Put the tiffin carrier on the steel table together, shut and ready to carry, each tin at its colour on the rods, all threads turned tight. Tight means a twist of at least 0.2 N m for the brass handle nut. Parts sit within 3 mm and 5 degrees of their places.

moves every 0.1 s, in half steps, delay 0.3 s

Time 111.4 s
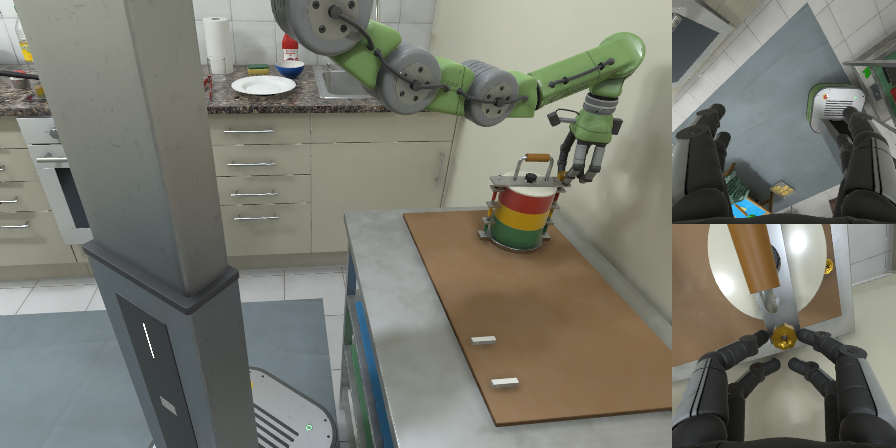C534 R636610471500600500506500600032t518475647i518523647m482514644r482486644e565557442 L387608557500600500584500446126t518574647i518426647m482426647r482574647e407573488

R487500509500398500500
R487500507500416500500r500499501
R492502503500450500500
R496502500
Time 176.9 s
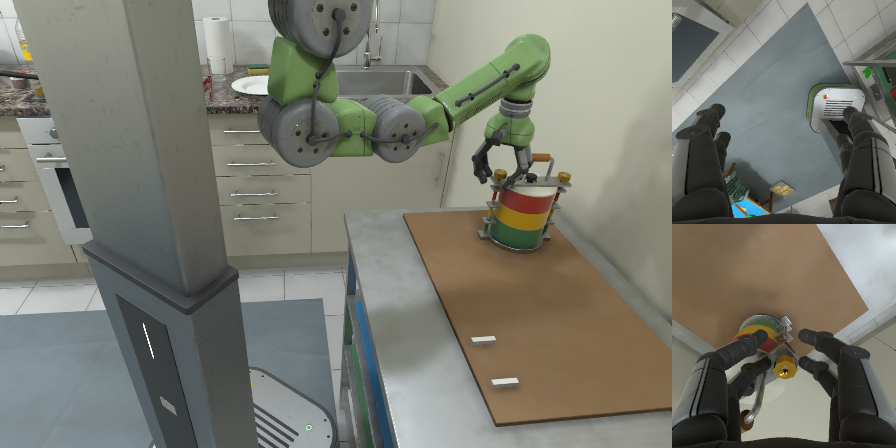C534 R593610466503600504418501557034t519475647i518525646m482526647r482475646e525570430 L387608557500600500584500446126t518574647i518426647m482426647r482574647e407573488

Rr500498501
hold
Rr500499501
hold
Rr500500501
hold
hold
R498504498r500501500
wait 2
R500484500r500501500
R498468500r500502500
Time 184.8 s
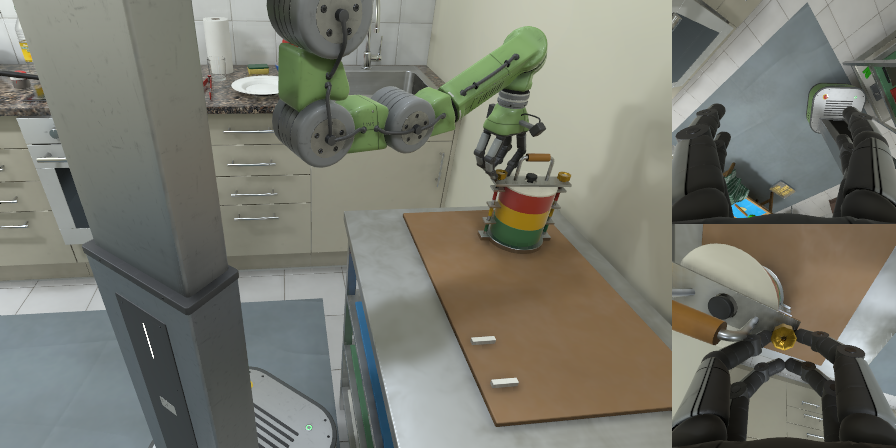C534 R593609474500600500421500439024t518480647i518520646m482508643r482493643e529567435 L387608557500600500584500446126t518574647i518426647m482426647r482574647e407573488

R498502480500382500500t500498500i500502500m500511503r500488503e493500489
R502502482500388500500m500508502r500491502e497504492
R503502484500402500500t500501500r500494502e499498494
R501502490500438500500m500503501
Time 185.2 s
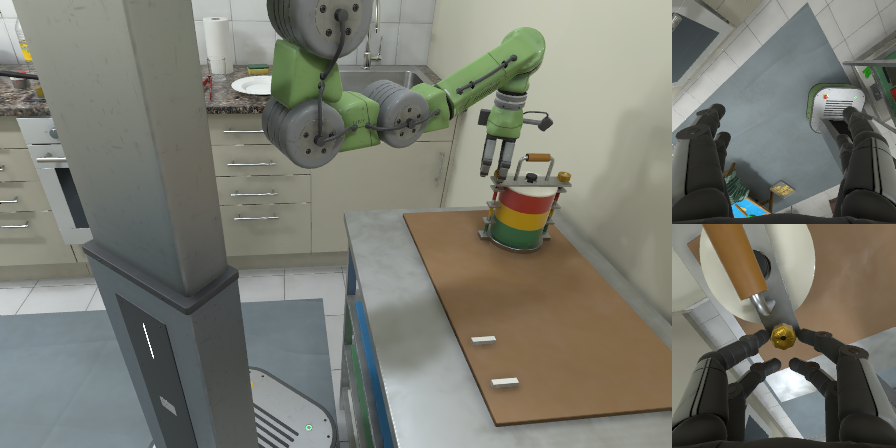C534 R591609470501600500493500400034t518475647i518525647m482517644r482484644e526565432 L387608557500600500584500446126t518574647i518426647m482426647r482574647e407573488

hold
Rr500499500
hold
Rt500503500i500497500m500497500r500503500
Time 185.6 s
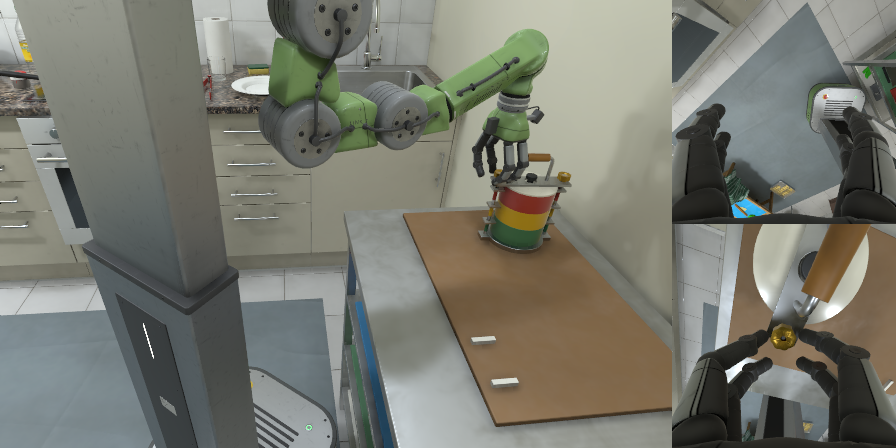C534 R592609468501600500549500413032t518476647i518524647m482523646r482477647e526565431 L387608557500600500584500446126t518574647i518426647m482426647r482574647e407573488

R500500498t500505500i500495500m500495500r500505500
Rt500505500m500495500
R498500498500502500500t500505500i500495500m500495500r500505500
R498502500t500501500i500495500m500495500r500505500
Rt500501500i500499500m500499500r500501500
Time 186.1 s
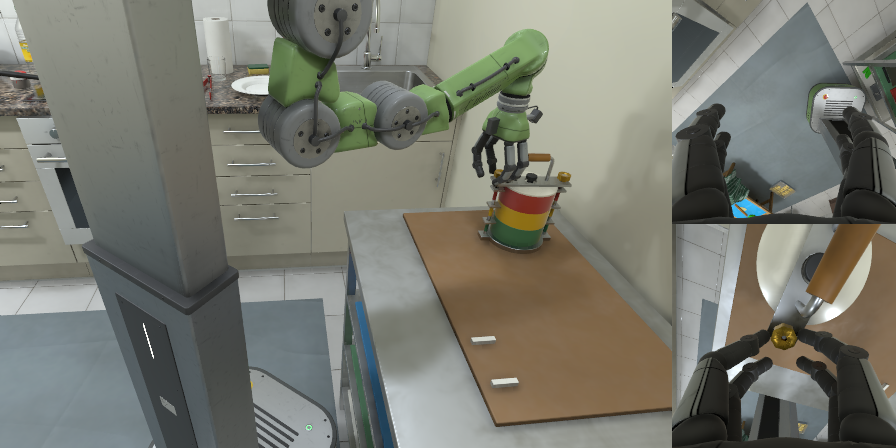C534 R592609468501600500548500412028t518478647i518522647m482521647r482479647e526565431 L387608557500600500584500446126t518574647i518426647m482426647r482574647e407573488

R498502500500508500500t500505498i500493498m500495498r500505498
R498502504500542500500t500509497i500488496m500490496r500510496
R497504510500578500500t500511496i500484494m500487495r500513495
R497504516500604500500i500485494
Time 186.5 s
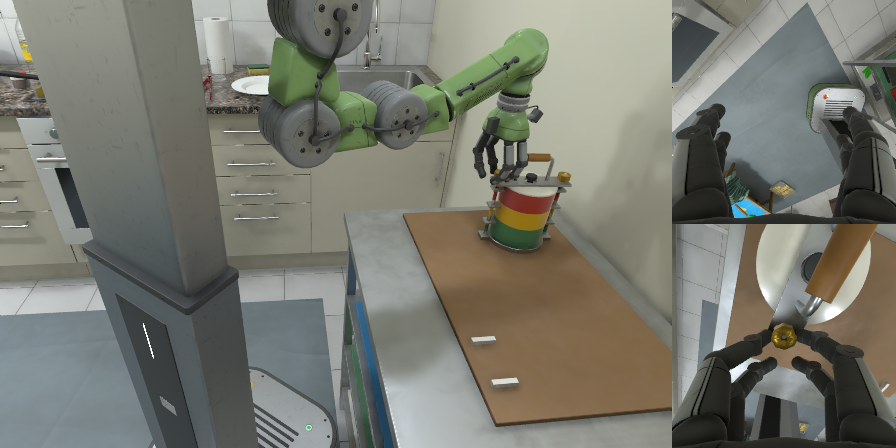C534 R591609468501600500548500412023t518481647i518520647m482516647r482484647e526565431 L387608557500600500584500446126t518574647i518426647m482426647r482574647e407573488

R501502516500616500500t500512496i500485495m500494498r500506498
R505502516502620500500i500485494e513512511
R509502515502618500500e515502511
R509502511500610500500i500484494e513498509
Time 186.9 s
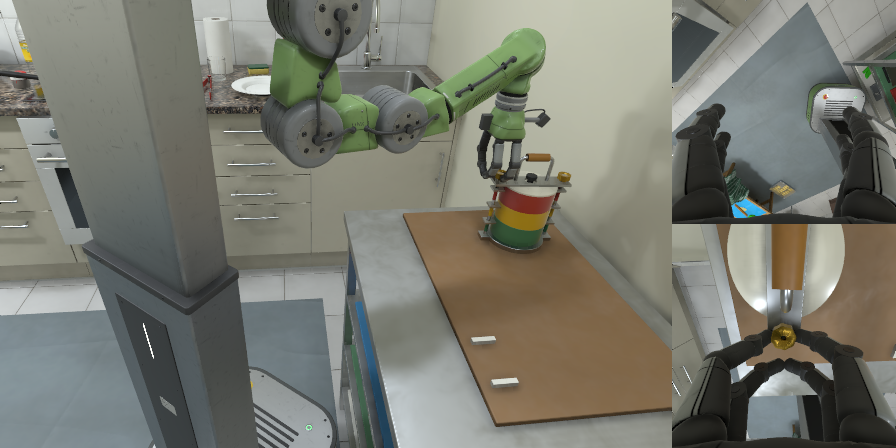C534 R591609470501600500500500400020t518482646i518518646m482507643r482493643e527568433 L387608557500600500584500446126t518574647i518426647m482426647r482574647e407573488

R509502507500598500500e511496509
R506502505500560500500
R502502500500522500500
hold
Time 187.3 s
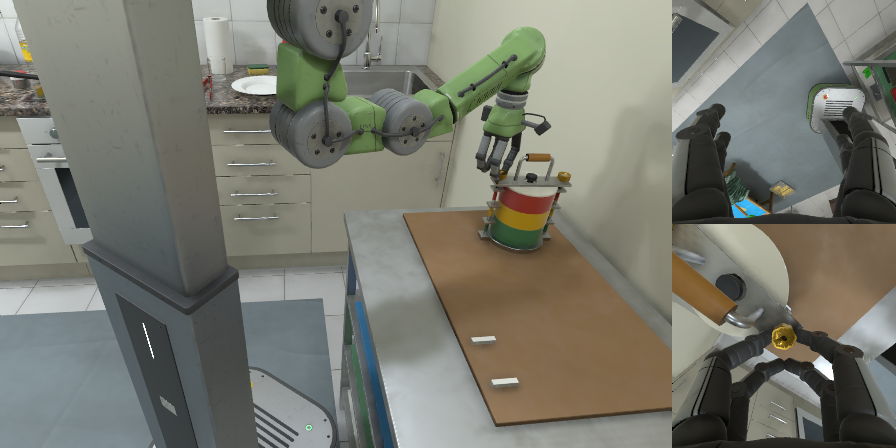C534 R593609474501600500425500434020t518482647i518518646m482506643r482494643e529569435 L387608557500600500584500446126t518574647i518426647m482426647r482574647e407573488

R498502498
hold
hold
Rt500506498i500492498m500498499r500502499
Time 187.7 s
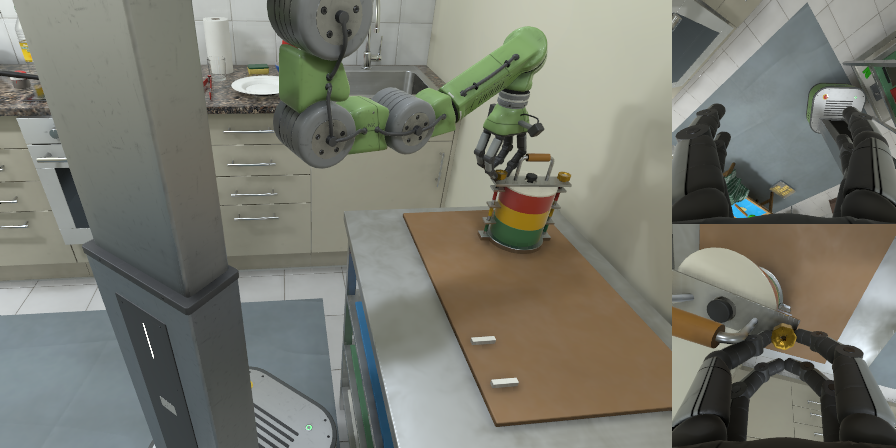C534 R594609474501600500410500456020t518482647i518518646m482506643r482494643e530569436 L387608557500600500584500446126t518574647i518426647m482426647r482574647e407573488

R498500498502494500500t500499500i500499500m500499500r500501500
R493500493500460500500i500501500m500501500r500499500
R489502491500422500500t500498500i500501500m500502500r500498500
R487502487500396500500t500498500i500502500m500503500r500497500
R490500483500384500500t500498500i500503500m500503500r500497500
R494500481500382500500t500495500i500506500m500511502r500489502
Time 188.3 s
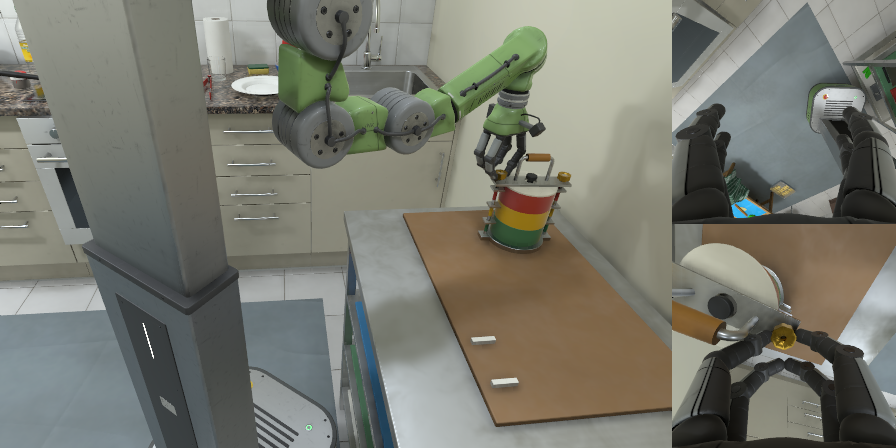C534 R593609474501600500421500439024t518480647i518519647m482507643r482493643e529568435 L387608557500600500584500446126t518574647i518426647m482426647r482574647e407573488

R498502482500382500500t500497500i500504500m500512503r500488503e493494491
R500502482500388500500t500499500i500501500m500511503r500489503e499502494
R503502484500402500500m500507502r500493502e501502494
R503500490500442500500e502500498
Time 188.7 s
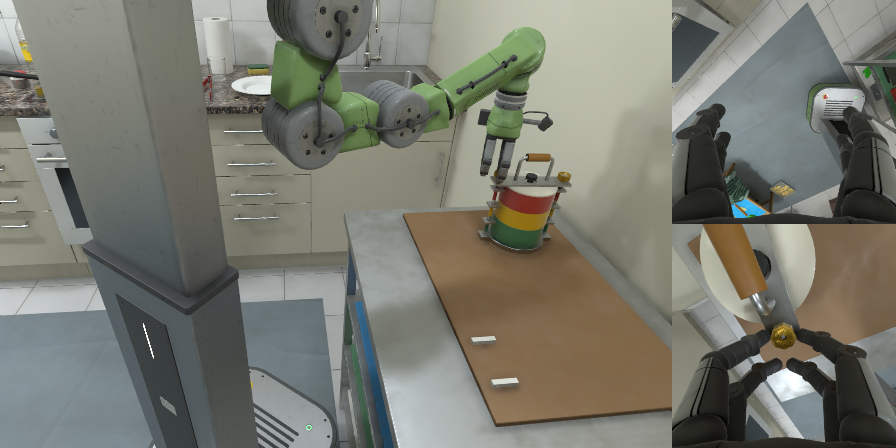C534 R591609471501600500482500402030t518477647i518523647m482511644r482489644e526565433 L387608557500600500584500446126t518574647i518426647m482426647r482574647e407573488

R500502496500478500500m500502500r500498500
Rr500498500
Rm500501500
hold
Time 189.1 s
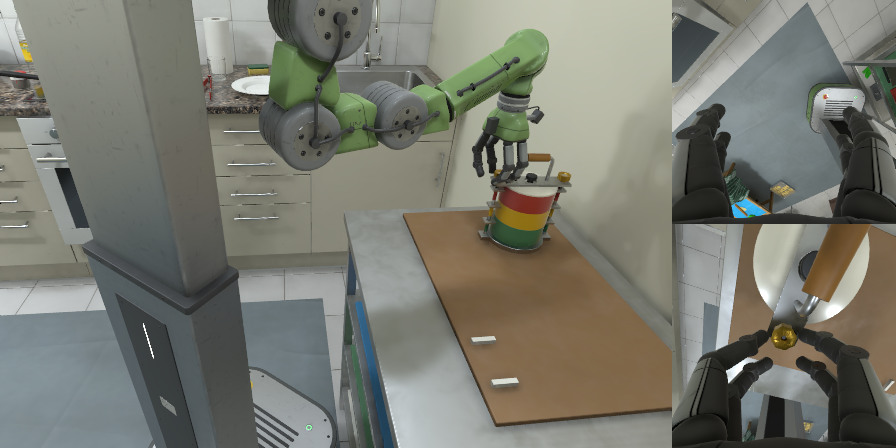C534 R591609468500600500546500411032t518476647i518524647m482522647r482478647e526565431 L387608557500600500584500446126t518574647i518426647m482426647r482574647e407573488

hold
hold
R500502498
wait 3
Rt500506500i500494500m500495500r500505500
R498502498500502500500
Rt500506500m500495500r500505500
Rm500495500r500505500
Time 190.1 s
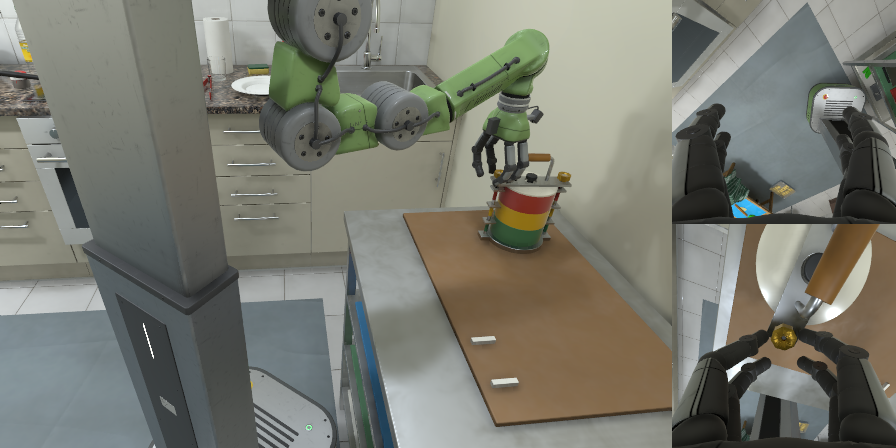C534 R592609468500600500548500412032t518476647i518524647m482523647r482476647e526565432 L387608557500600500584500446126t518574647i518426647m482426647r482574647e407573488

Rt500503499i500497499m500499500r500501500
R500502500500508500500t500507497i500491497m500494498r500506498
R498502504500542500500t500510496i500485495m500489496r500511496
R497502510500578500500t500512496i500483494m500487495r500513495
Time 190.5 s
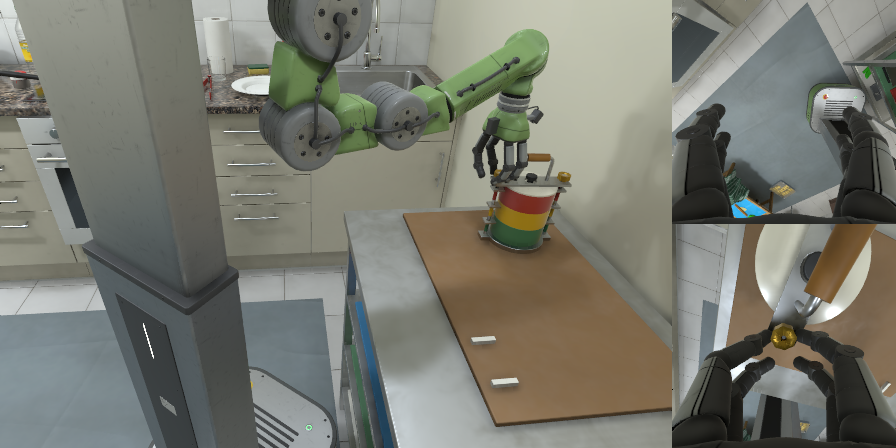C534 R591609468500600500547500412023t518481648i518520647m482517647r482482647e526565431 L387608557500600500584500446126t518574647i518426647m482426647r482574647e407573488

R499502514500604500500
R501502516500614500500m500496498
R505502516500618500500i500485494r500502499e511508511
R509502515500618500500e511498511
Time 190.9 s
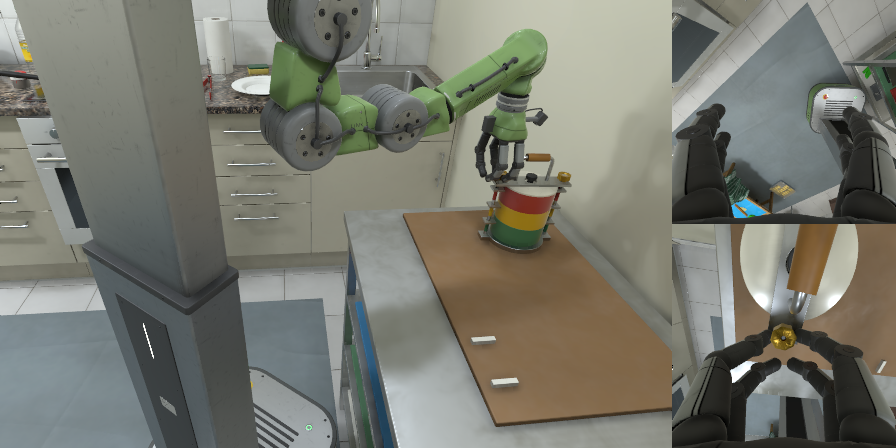C534 R591609470500600500510500400020t518482647i518518647m482507643r482492643e527568433 L387608557500600500584500446126t518574647i518426647m482426647r482574647e407573488

R511502511500612500500e511498509 Le500496500
R509502507500598500500e511502507 Le500494500
R506502503500560500500e506500505
hold
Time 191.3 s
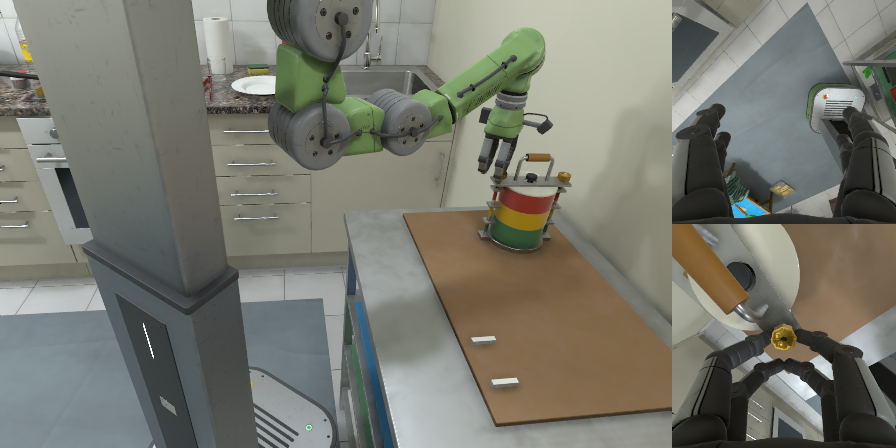C534 R592609473500600500439500421020t518482647i518519647m482507642r482493643e529569435 L387608557500600500584500446126t518574647i518426647m482426647r482574647e407573488

hold
hold
Rt500506498i500493498m500499500r500501500
R498500498500492500500t500501500i500500501m500499500r500501500
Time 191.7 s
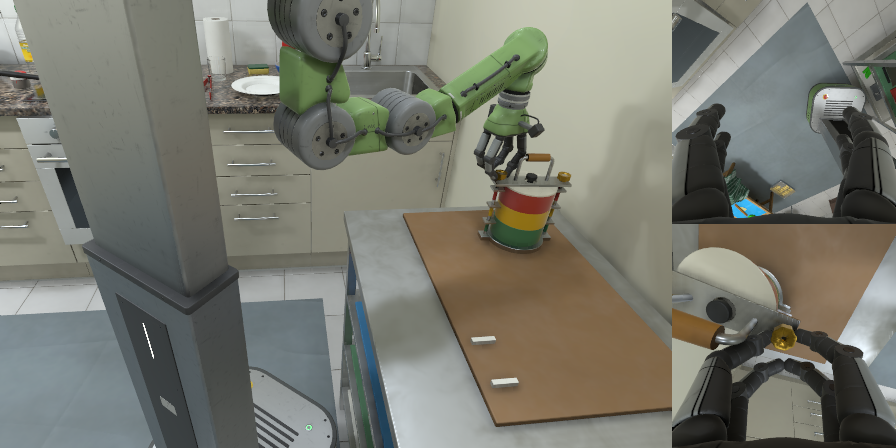C534 R594609474500600500410500456020t518482647i518518646m482507642r482493642e530569436 L387608557500600500584500446126t518574647i518426647m482426647r482574647e407573488

R495500493500458500500t500499500i500501500m500501500r500499500
R489500491500420500500t500498500i500501500m500502500r500498500
R487502487502396500500t500498500i500501499m500503500r500497500
R490502483500386500500t500498499i500502499m500503500r500497500
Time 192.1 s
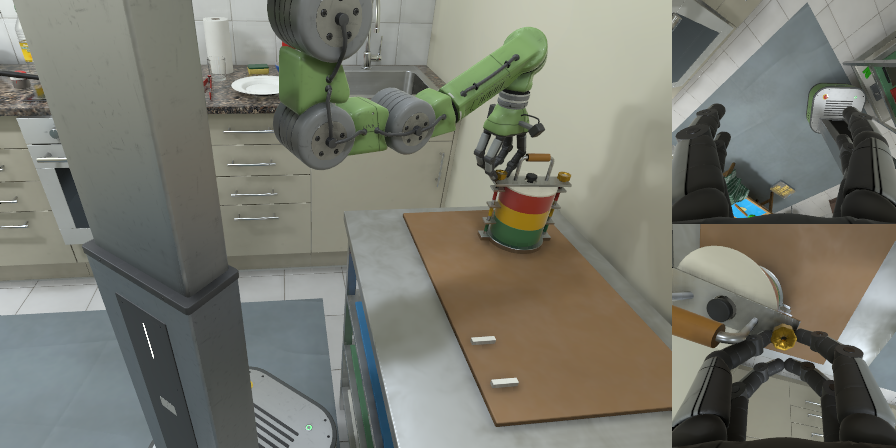C534 R593609474500600500416500445023t518481647i518520647m482507643r482493643e530569435 L387608557500600500584500446126t518574647i518426647m482426647r482574647e407573488

R494500481500382500500t500495499i500505499m500510502r500490502
R498500482500382500500t500496499i500504500m500512503r500489503
R500502482500388500500t500498500i500502500m500511503r500489503
R501502484500402500500m500507502r500493502
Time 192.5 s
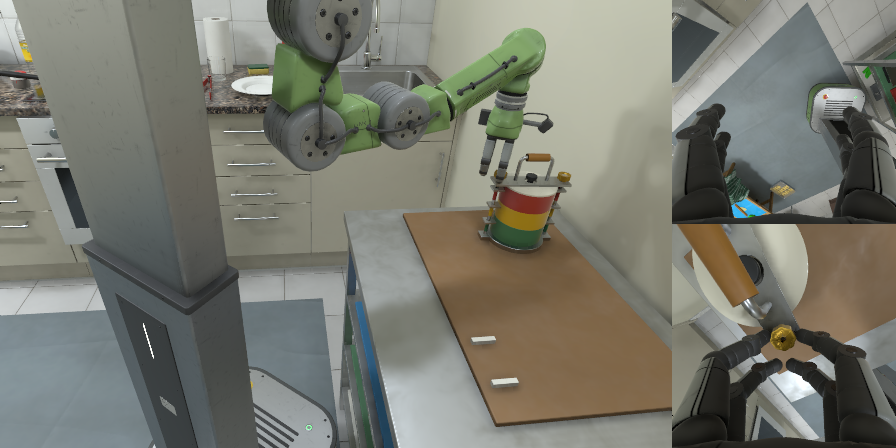C534 R591609471500600500471500404027t518478647i518521646m482510643r482490643e527566433 L387608557500600500584500446126t518574647i518426647m482426647r482574647e407573488

R501502490500442500500m500504501r500496501
R500500496500478500500
R500502498r500498500
Rm500501500
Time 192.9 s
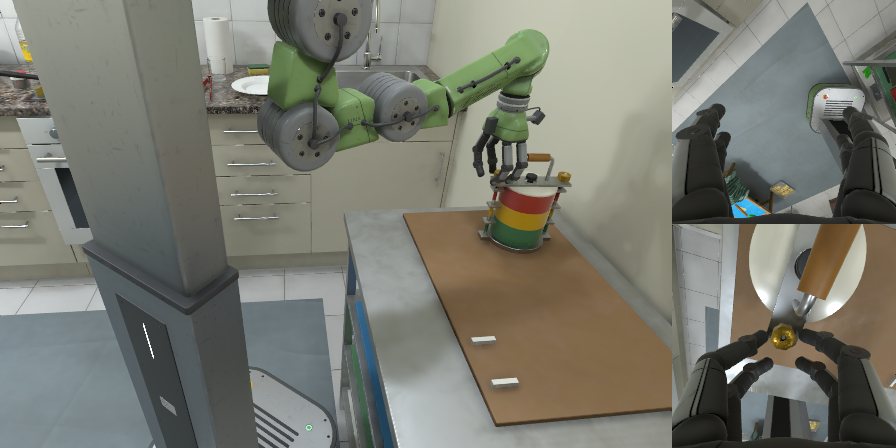C534 R591609468500600500545500411033t518475647i518525646m482522646r482478646e525561431 L387608557500600500584500446126t518574647i518426647m482426647r482574647e407573488

Rt501503500i500498500m500498500r500502500
Rt501505500i500492500m500496500r500504500
R498500498500502500500t500505500i500495500
Rt500505500i500495500m500496500r500504500e502508500
R500502500500502500500t500503500i500499500m500496500r500504500
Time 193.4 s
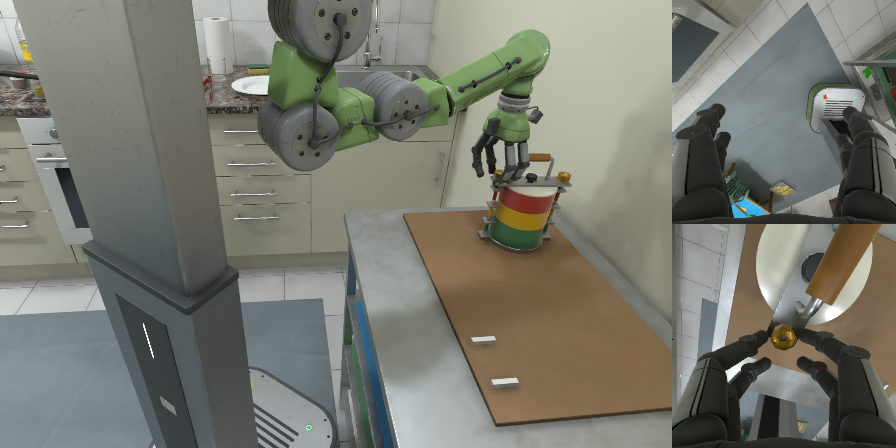C534 R592609468500600500548500413031t518477647i518524646m482522646r482477646e525561431 L387608557500600500584500446126t518574647i518426647m482426647r482574647e407573488

R500502500t500500499i500501500m500496500r500504500
R500500500500508500500t500503499i500497499m500499500r500501500
R498502504500542500500t500507498i500491497m500494498r500506498
R495504510500580500500t500511497i500485495m500490496r500511496
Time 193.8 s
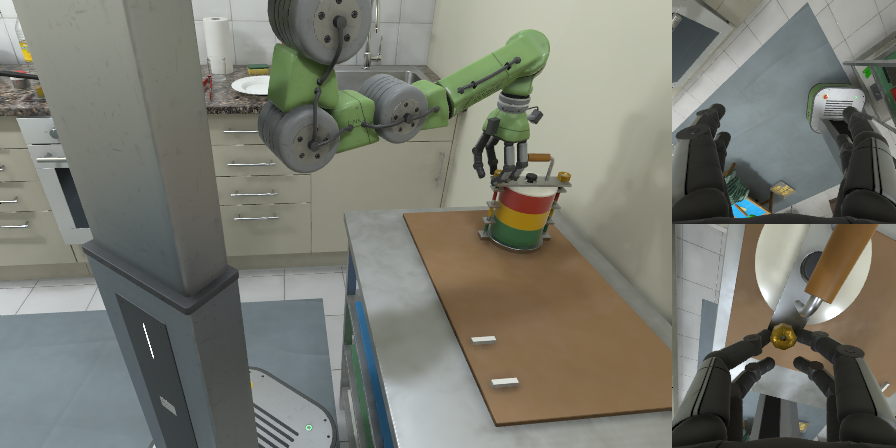C534 R592609468500600500547500412023t518481647i518520647m482517646r482482646e526562431 L387608557500600500584500446126t518574647i518426647m482426647r482574647e407573488

R497504514500604500500t500512496i500484495m500488495r500512495
R501502516500614500500t500513495m500491496r500509496
R505502516500618500500m500495498
R507504515500618500500i500484494r500503499
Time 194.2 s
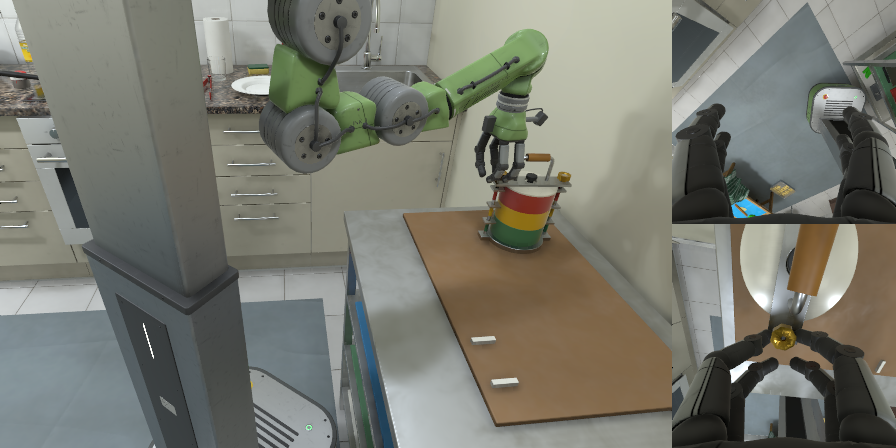C534 R591609469500600500519500402021t518481647i518519646m482512645r482487645e526564432 L387608557500600500584500446126t518574647i518426647m482426647r482574647e407573488

R509502511500612500500t500512496
R509502507500596500500
R506502503500560500500e506502505
R502502500
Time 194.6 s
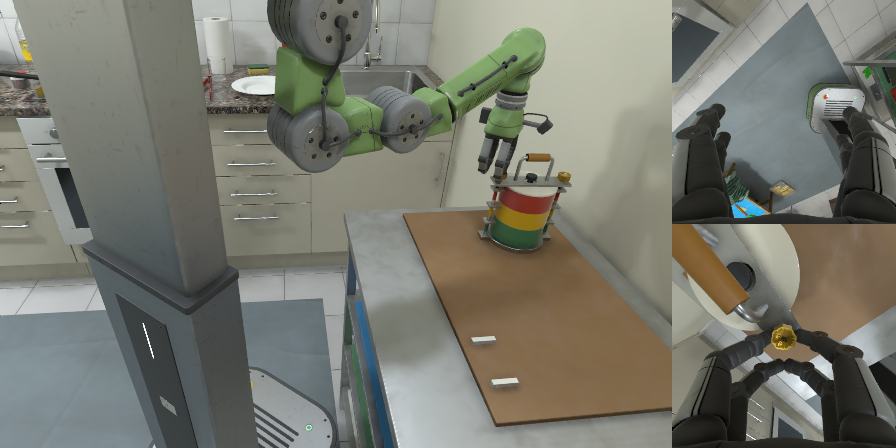C534 R592609473500600500431500427020t518482646i518518646m482506642r482493642e530569435 L387608557500600500584500446126t518574647i518426647m482426647r482574647e407573488

hold
hold
Rt500509497i500488496m500498499r500502499
R498502498500494500500t500503499i500496499m500499500r500501500
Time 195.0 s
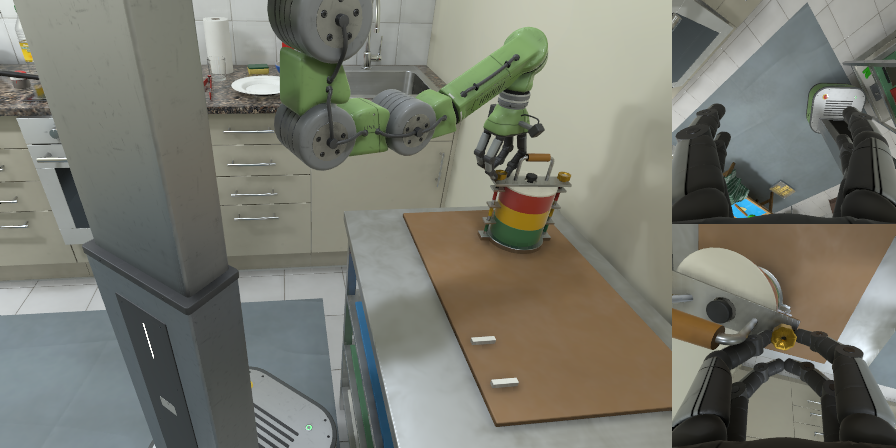C534 R594609474500600500410500457020t518482647i518518646m482506642r482493642e531570436 L387608557500600500584500446126t518574647i518426647m482426647r482574647e407573488

R494500495500466500500t500499500i500501500m500501500r500499500
R491502491500432500500t500499500i500501500
R489502487502406500500t500498500i500502500m500502500r500498500
R489500485502390500500t500498500i500502500m500503500r500497500
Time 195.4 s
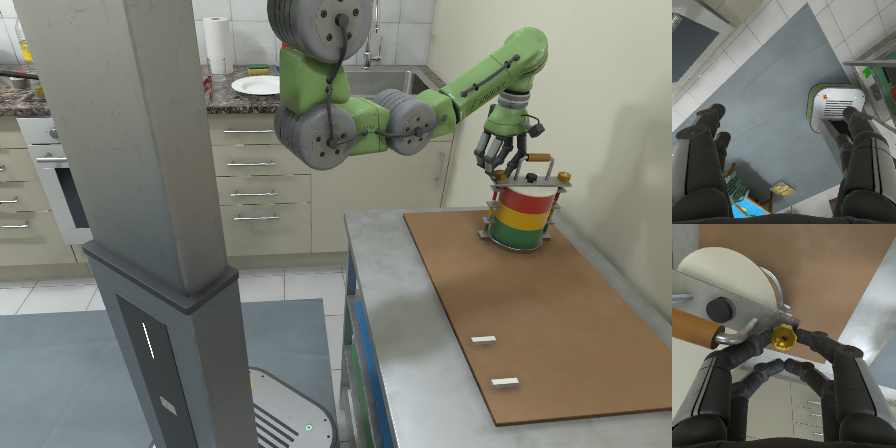C534 R594609474500600500411500455021t518482647i518519647m482506642r482493642e531570436 L387608557500600500584500446126t518574647i518426647m482426647r482574647e407573488

R492500483500382500500t500495499i500505499m500509501r500492501
R496502482500382498500i500504500m500511503r500489503e489490489
R500502480500382500500t500498500i500502500m500511503r500489503e495500491
R504502482500384500500m500508502r500492502e499502494
